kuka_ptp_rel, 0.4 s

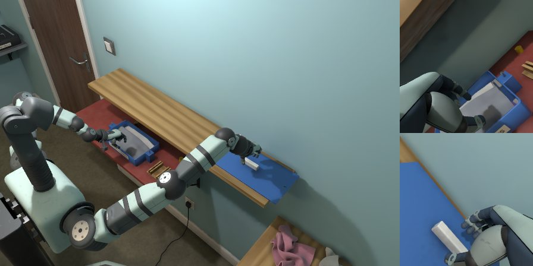R joints 119 28 72 28 67 -17 -88, 681 -364 1187, 8 0 -100, 100 5 8, 44, tips 13 11 105, 18 67 105, 3 68 105, -10 68 102. L joints 129 64 27 129 18 41 -48, 493 265 955, 26 -9 -96, -97 -5 -26, 18, tips 13 -18 104, 13 -61 105, 5 -36 62, -8 -34 56. Torso joints 769. Base. Camera -64 -805 2116, 53 50 -69, 69 -72 1

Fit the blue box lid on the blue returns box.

R: PTP_REL {A1 -3.07, A2 -4.47, A3 -6.91, A4 -7.48, A5 -4.03, A6 -7.60, A7 1.46}
R: GRIP(44.1)
L: PTP_REL {A1 0.06, A2 0.02, A3 -0.01, A4 0.14, A5 0.06, A6 0.12, A7 0.05}
L: GRIP(18.0)
